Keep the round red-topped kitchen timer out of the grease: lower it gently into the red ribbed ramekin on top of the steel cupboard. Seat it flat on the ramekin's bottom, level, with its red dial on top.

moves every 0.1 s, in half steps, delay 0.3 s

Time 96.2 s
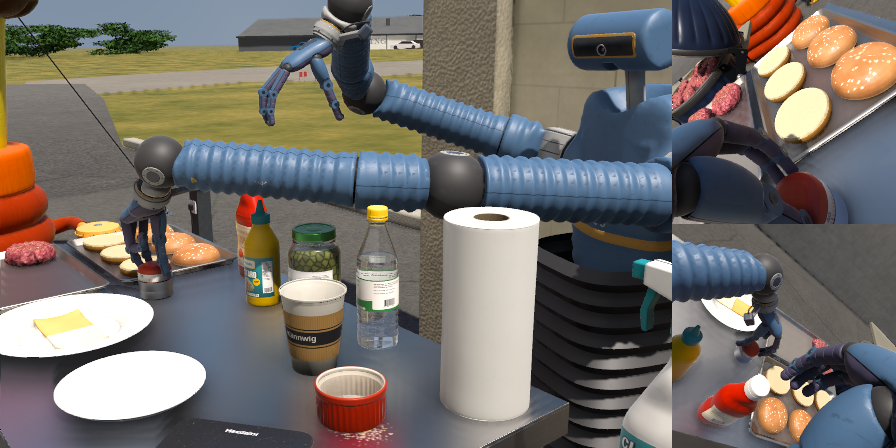C514 R486536594500600500404500471116t515473639i523611642m506611642r489611637e520533713 L416600561505600504570499429058t515494644i524422642m506421642r491468566e549559535

Lr500499497
L504490500
L505478498t502474502r500499497
L508460497
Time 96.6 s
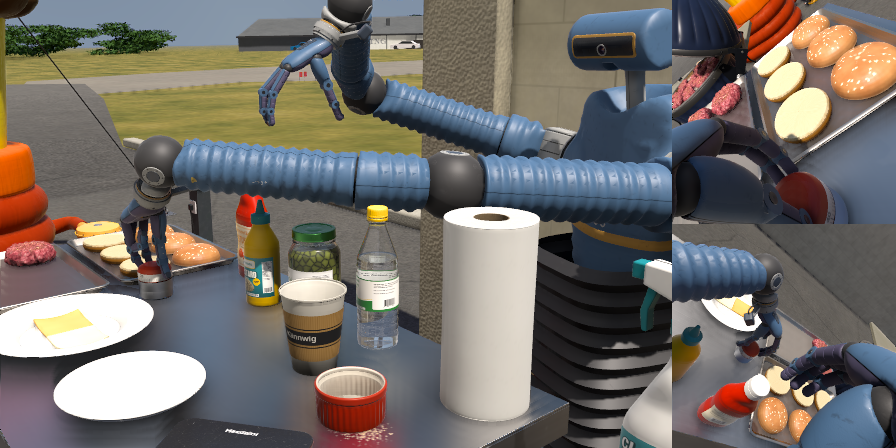C514 R486536594500600500404500471116t515473639i523611642m506611642r489611637e520533713 L416600561505600504570499429058t514494644i524422642m506421642r491466561e549559535

L510446495
L519432490r499499499
L527422485
L539410472e523454436
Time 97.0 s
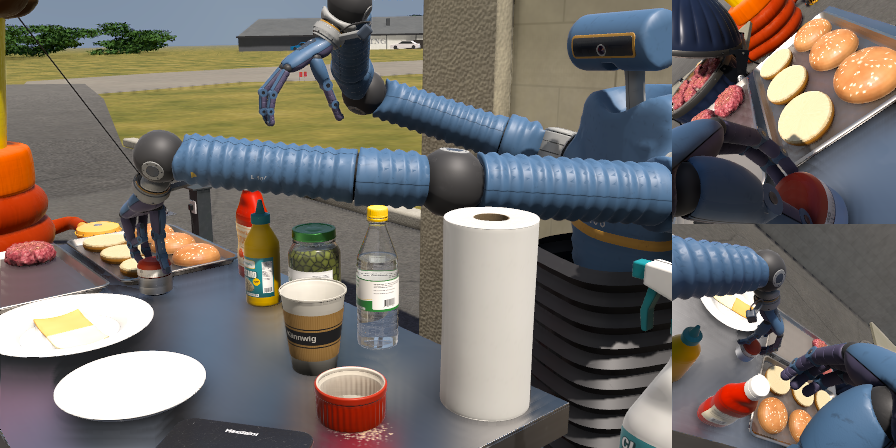C514 R486536594500600500404500471116t515473639i523611642m506611642r489611637e520533713 L417595560505600505570500429057t515494644i524422642m506421642r491465558e549555536

L548408465502502501500e529452425
L557412453502504501500e538454418
L562418451
L569428445500504500500
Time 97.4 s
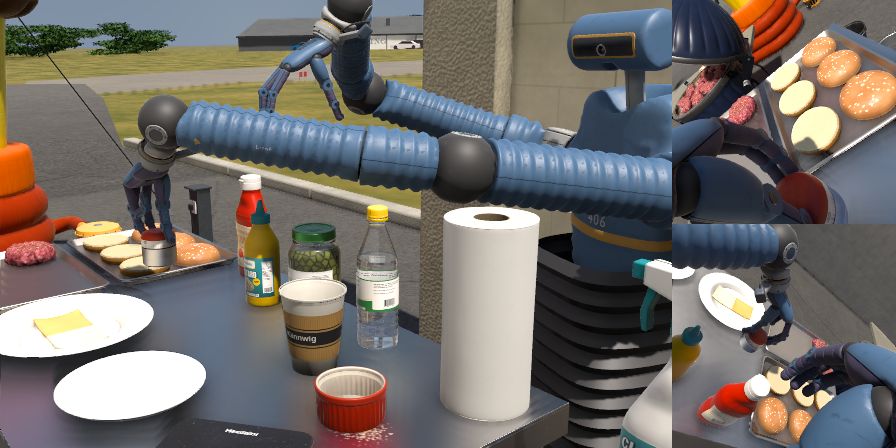C514 R486537594500600500404500471116t515473639i523611642m506611642r489611637e520533713 L422579556505600504570499429057t515494644i524422642m506421642r490464558e554546522

L570434441
L572440436501504498500
L573446434e551478425
L573454429501504498500e556480427
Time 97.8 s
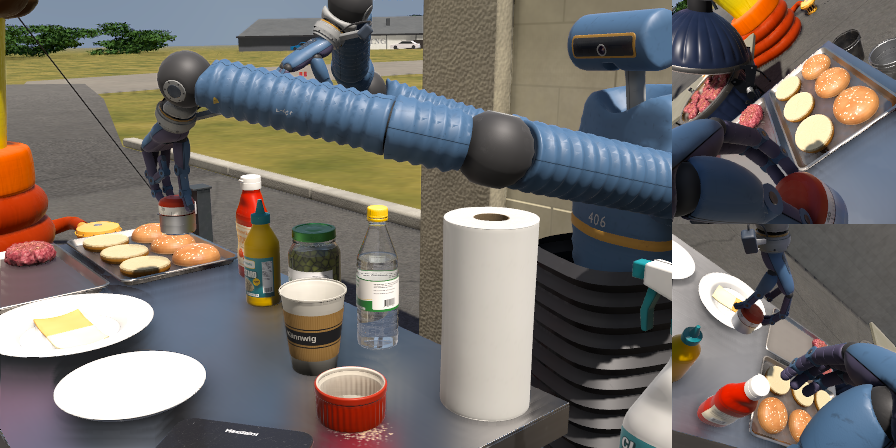C514 R486536594500600500404500471116t515473639i523611642m506611642r489611637e520533713 L435563546504600504568500427057t515494644i524422642m506421642r490464558e565538502

L573460428e555486429
L573468423501504498500t503474502e555500431
L574472421501506498500e556504434
L572476421e559500437
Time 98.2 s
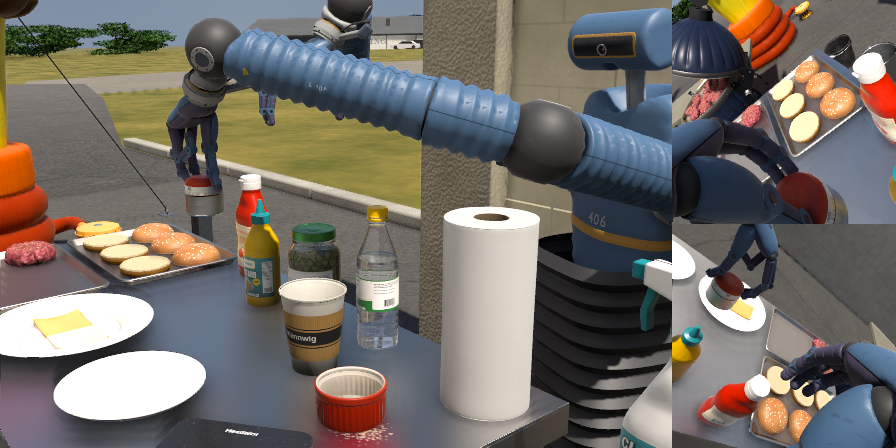C514 R486536593500600500404500471116t515473639i523611642m506611642r489611637e520533713 L452552529505600504566500425057t515494644i524422642m506421642r490464558e577534485

L572484419500504500500e561506438
L569492417500504500500e555514442
L566494414501504498500e554512448
L564502413501504498500e556516451
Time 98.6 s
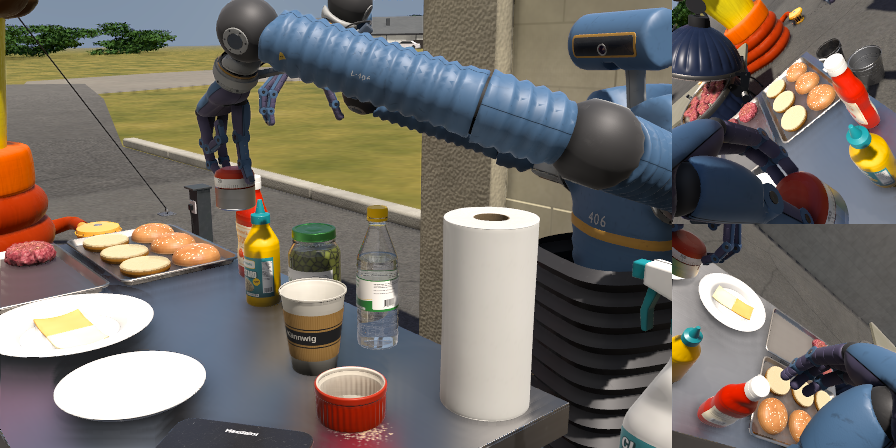C514 R486536593500600500404500471116t515473639i523611642m506611642r489611637e520533713 L466549515505600504564500423057t516494644i524422642m506421642r490464558e591534470

L562506413500504500500e555518453
L559516414500504500500e552522456
L557518413501504498500e552524460
L556526412501504498500e549526463
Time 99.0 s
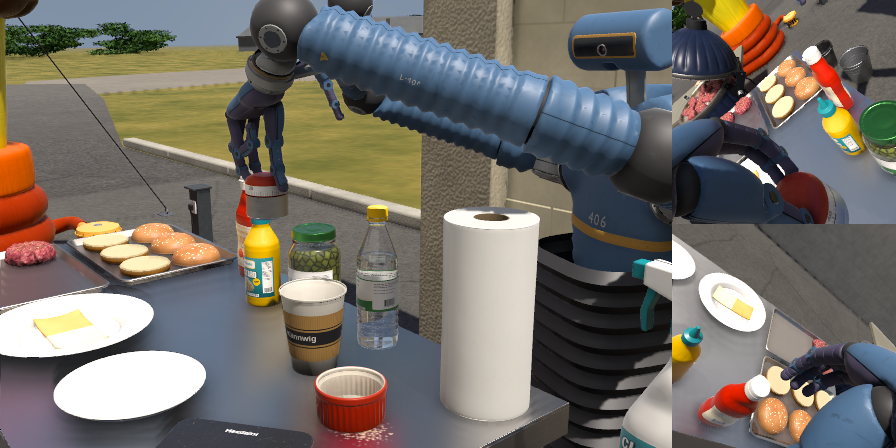C514 R486536593500600500404500471116t515473639i523611642m506611642r489611637e520533713 L481550494505600504562500421057t516494644i524422642m506421642r490464558e604538458

L553528413500504500500e545524466
L549536414500504500500e542530469
L545542417e539530472
L542548420498504499500e537528476
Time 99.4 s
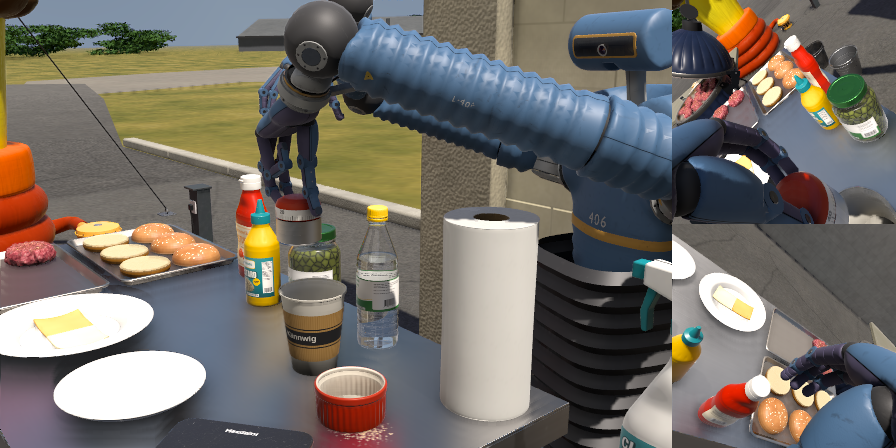C514 R486536593500600500404500471116t515473639i523611642m506611642r489611637e520533713 L491554477505600504559500420057t516494644i524422642m506421642r490464558e616543449

L541556423e537530478
L532564435
L527562448500502500500t500474502
L518558466
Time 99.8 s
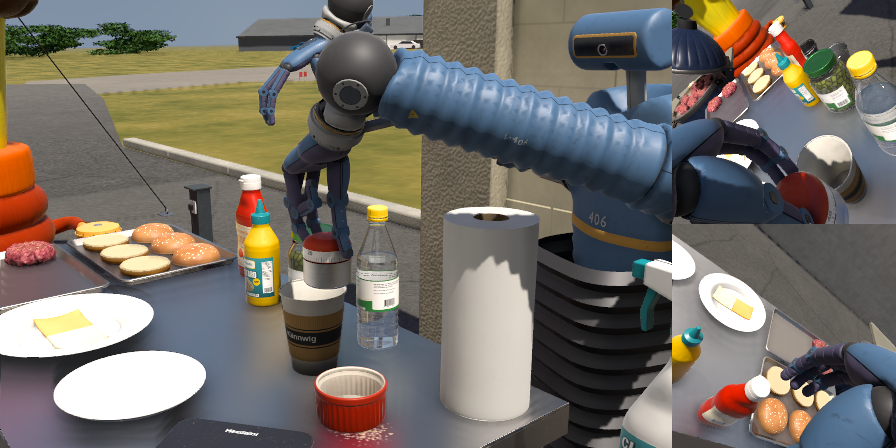C514 R486536593500600500404500471116t515473639i523611642m506611642r489611637e520533713 L500565459505600504557500418057t516494644i524422642m506421642r490464558e625549443

L512552481
L505540491e506516496
L503526497e501504498
L503510503e500502500
